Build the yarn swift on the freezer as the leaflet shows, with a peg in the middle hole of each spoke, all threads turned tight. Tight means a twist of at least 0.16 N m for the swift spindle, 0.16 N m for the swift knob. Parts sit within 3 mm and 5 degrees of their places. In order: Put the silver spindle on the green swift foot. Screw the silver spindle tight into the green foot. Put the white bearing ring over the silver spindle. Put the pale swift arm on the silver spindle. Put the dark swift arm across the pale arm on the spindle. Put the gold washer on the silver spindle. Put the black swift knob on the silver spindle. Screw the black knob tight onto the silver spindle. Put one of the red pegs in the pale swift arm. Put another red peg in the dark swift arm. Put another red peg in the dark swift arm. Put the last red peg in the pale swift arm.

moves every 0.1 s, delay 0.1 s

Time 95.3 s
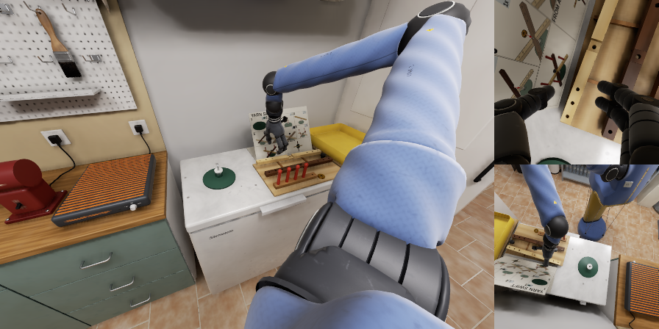C535 R543611459514596526555514418069t500452677i515544678m485544678e613490376 E451535

R518504507496511495500t500505500i500495500m500495500e478496512
R519506507497511495500t500505500i500496500m500496500e475494512
R518506507497511496500t500505500i500495500m500495500e470489511
R515506506497509496500t500505500i500496500m500496500e474495512
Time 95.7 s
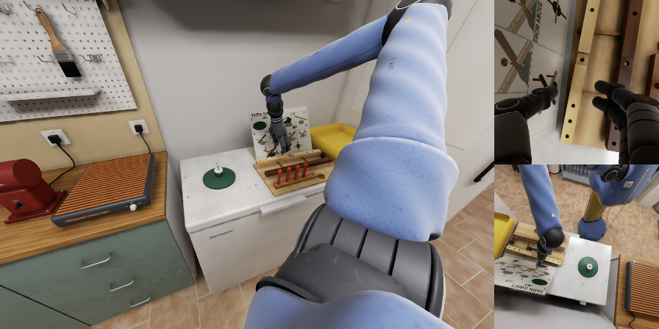C535 R553615463526595516538505408057t500459677i515538678m485538678e599482381 E451535

R512507504498507496500t500505500i500495500m500495500e482505513
R510510503499506498500t500505500i500496500m500496500e489510512
R506511501499504499500t500504499e493511511
R503510500t500510498i500493499m500493499
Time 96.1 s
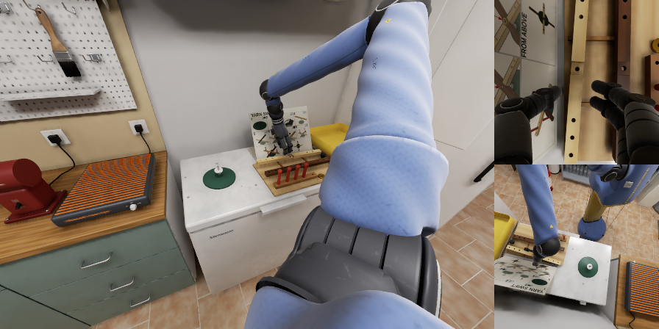C535 R557619465530595510531501405047t500464677i515534678m485534678e595483384 E451535

R501509499t500503500i500499500m500499500
Rt500509498i500493498m500493498
R499500498t500498501i500500501m500500501
Rt500498501i500501501m500501501
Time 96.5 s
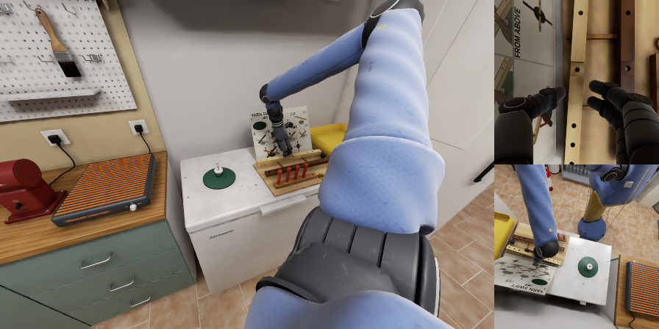C535 R557622465530595510530500405034t500472675i515528677m485528677e594485385 E451535

hold
hold
hold
R500498498
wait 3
R499505499
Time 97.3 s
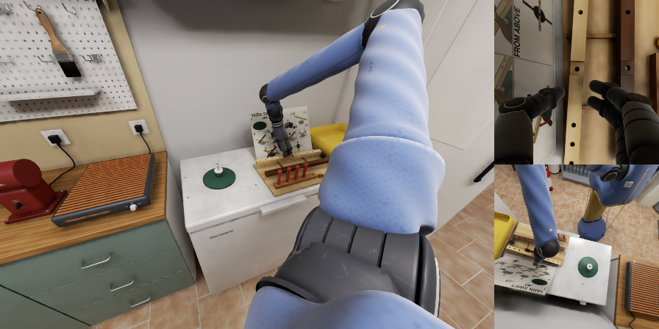C535 R557622465530595510530501405040t500468677i515530678m485530678e594485385 E451535

R499513499
R499517499
R500516499
R501513499
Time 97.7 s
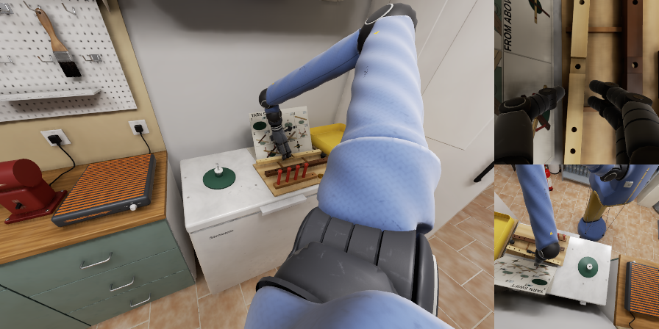C535 R557629465530595510530500405040t500468677i515530678m485530678e593488388 E451535

R500510498500500500500
R500505498
hold
hold
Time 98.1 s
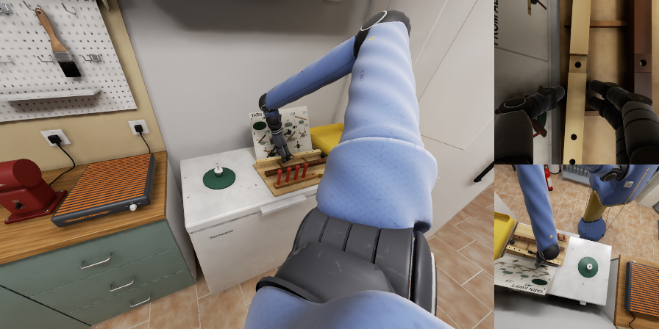C535 R557633465531595510530500405040t500468677i515530678m485530678e593491389 E451535

Rt500504500i500495500m500495500
Rt500505500
Rt500505500i500495500m500494500
Rt500505500i500495500m500494500
Rt500505500i500495500m500495500
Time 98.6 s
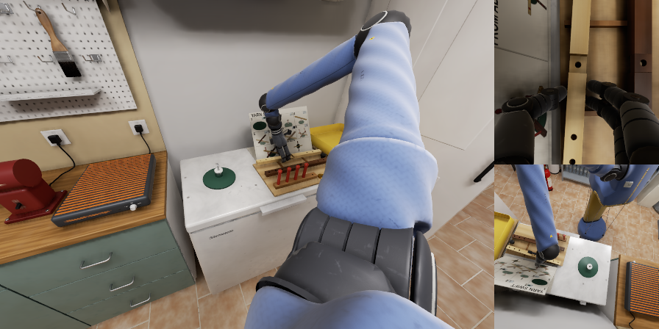C535 R557633465531595510530500405031t500473677i515526678m485526678e593491389 E451535

Rt500501500i500494500m500499500
Rt500506498i500496498m500495498
Rt500516494i500489496m500487496
Rt500526489i500482493m500480493
Rt500527488i500480492m500479492
R500497498t500527488i500479492m500479492
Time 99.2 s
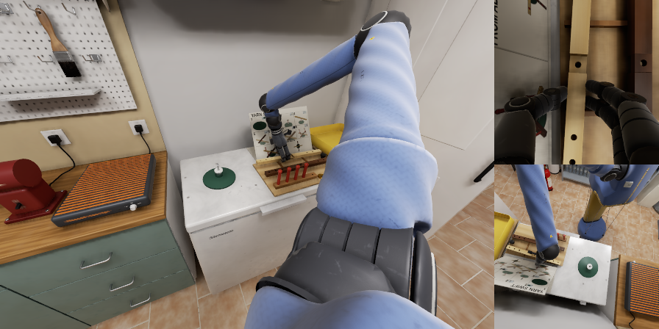C535 R557633465531595510530500405024t500476676i515523678m485523678e593491389 E451535

R499494498m500478492
R499491499
R500490499
R500489498
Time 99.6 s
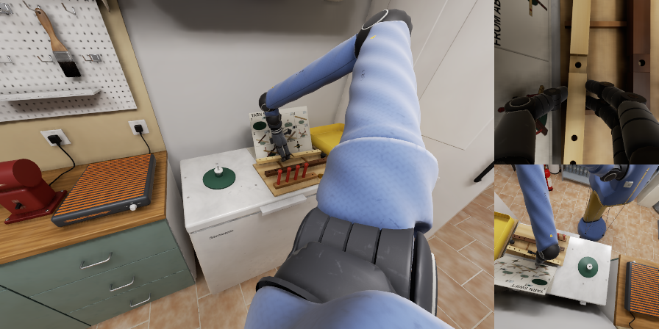C535 R557631465530595510530500405024t500476676i515523678m485522678e593490389 E451535

R500484498
R500479499
R500481499500500499500
R500486498
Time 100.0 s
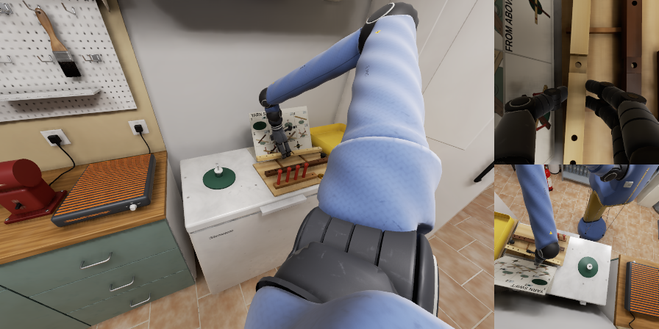C535 R557626465530595510530500405024t500476676i515523678m485522678e594487387 E451535

hold
hold
R501498499
hold
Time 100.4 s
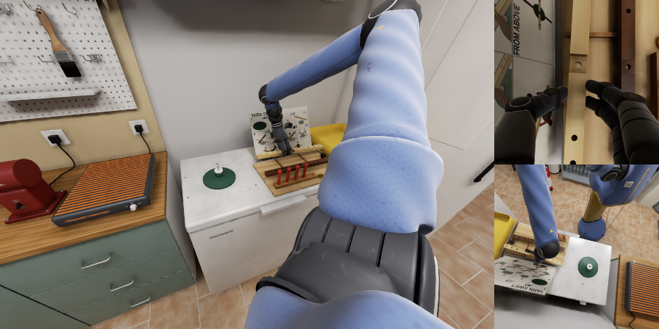C535 R557623465531595509530500405024t500476676i515523678m485522678e593485386 E451535

hold
hold
R499490498
R496482497
R484475492
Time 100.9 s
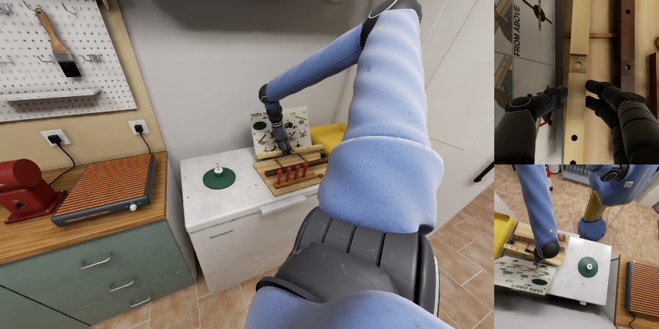C535 R557621465531595509530500405024t500476676i515523678m485522678e593484385 E451535

R472473487500499499500
R463472484
R459474482
R457477481499499500500
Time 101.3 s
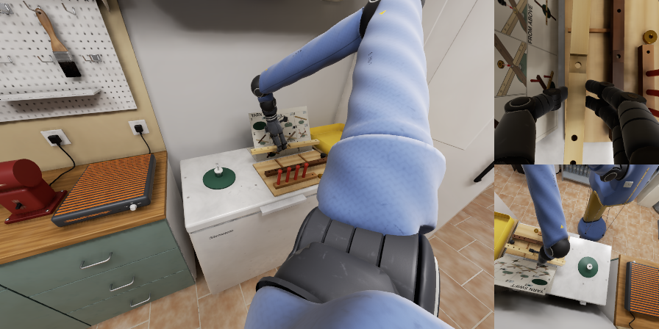C535 R544610460531594510531500405024t500476676i515523678m485522678e585476383 E451535

R456480481
R455484480499499500500
R454487480
R454490479500499500500
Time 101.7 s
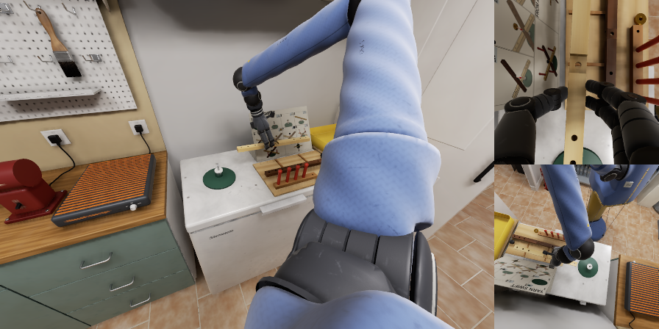C535 R527603453531594510532499405024t500476676i515523678m485522678e577471383 E451535

R457493480
R463495483499499500500
R469497486
R470498486
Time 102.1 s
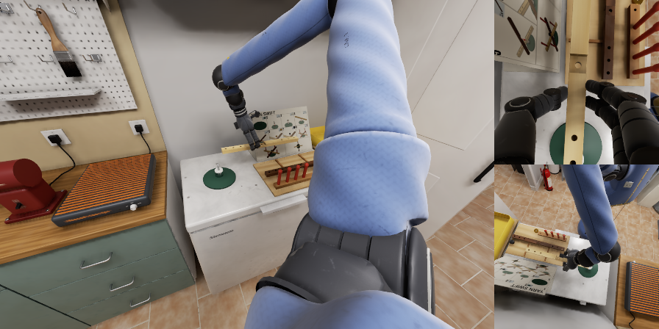C535 R508600444532594510534499406024t500476676i515523678m485522678e561467384 E451535

R467498485
R461499483500499500500
R455499480
R452500479499499500500
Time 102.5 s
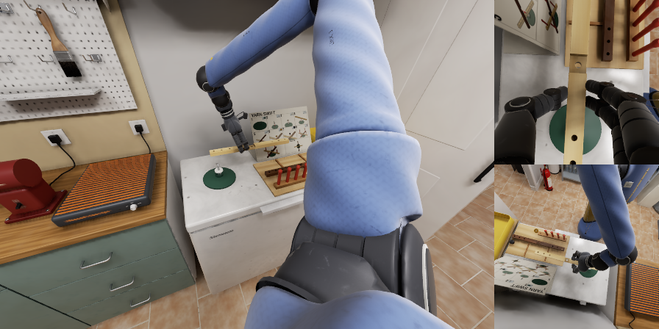C535 R492601438532594510535498406024t500476676i515523678m485522678e547465385 E451535

R453500479499499500500
R453502479500499500500e462506504
R453503479500499500500e469517512
R454504480e468518511
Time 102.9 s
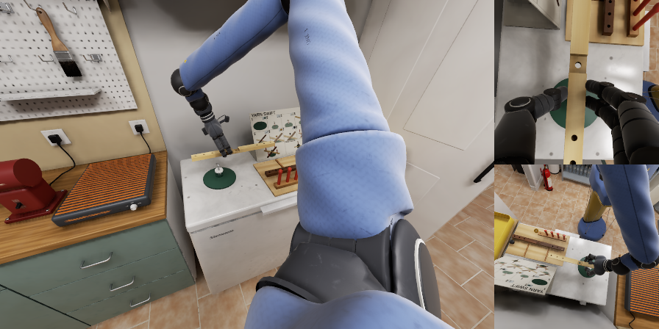C535 R471602429532594510536498407024t500476676i515523678m485522678e531467387 E451535

R458505482500499500500e466513506
R467510484e472515508
R477514488e481519511
R489514494e490517510
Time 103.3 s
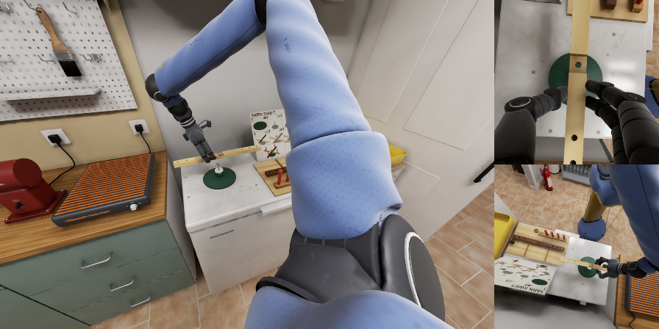C535 R455606422533594511537498407024t500476676i515523678m485522678e519473389 E451535

R497510497
R501504498
hold
R500498498
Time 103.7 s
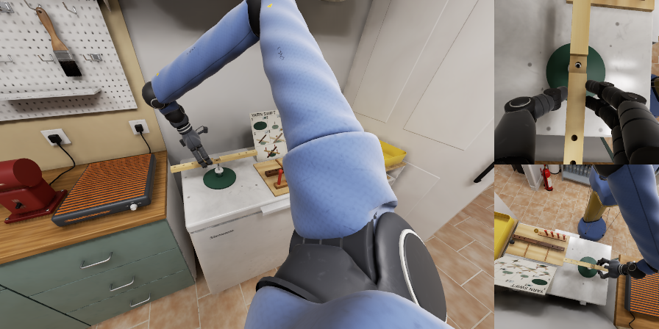C535 R453610421532594510537498407024t500476676i515523678m485522678e518475390 E451535

hold
R500499499
R502502499
R503505499499500500500
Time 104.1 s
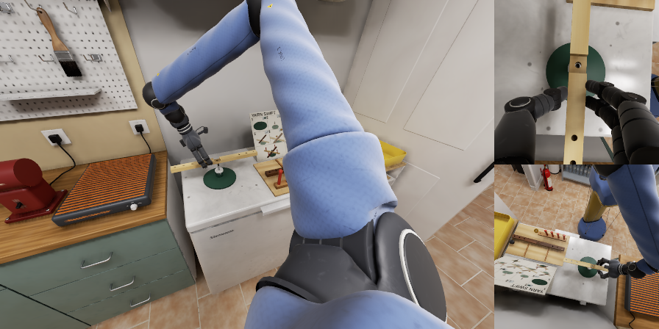C535 R453611421532594510537498407024t500476676i515523678m485522678e519475391 E451535

R502507499
R500508499
R500508498
R500506498
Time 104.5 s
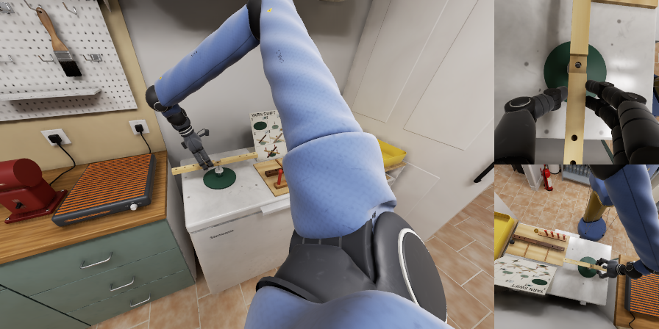C535 R454614421532594509537497407024t500476676i515523678m485522678e518477392 E451535

R500502499
hold
hold
hold
